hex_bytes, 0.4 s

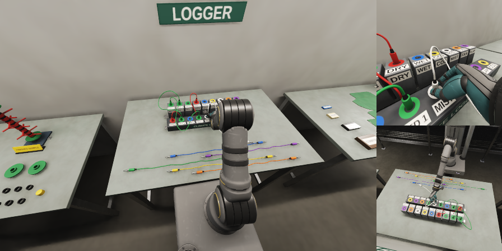R 133 630 609, -49 71 52, 73 0 69, 2, tips 15 30 104, 13 53 107, 6 38 53. Base. Camera 1546, 0 77 64, 100 0 0

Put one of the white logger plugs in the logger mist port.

8058087FF800800800DB18007A28027F685E7F38017F9823800800800
